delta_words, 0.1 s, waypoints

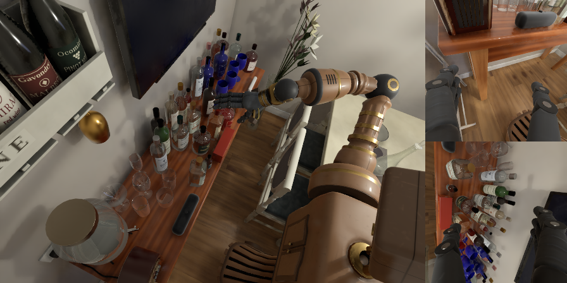R 153 686 557, -66 74 14, -74 -67 3, 126, tips 0 -75 145, 23 74 147, 0 74 147, -23 74 147. L 94 1154 -88, -54 51 67, 76 -4 64, 126, tips 0 76 145, 23 -74 147, 0 -74 147, -23 -74 147. Camera 2006, 11 85 52, 99 -12 0

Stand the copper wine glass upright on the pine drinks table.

R left 10 up 4 away 2 tipaway 5 ccw 6 tipleft 2t500500500m500500500r500500500 L up 1
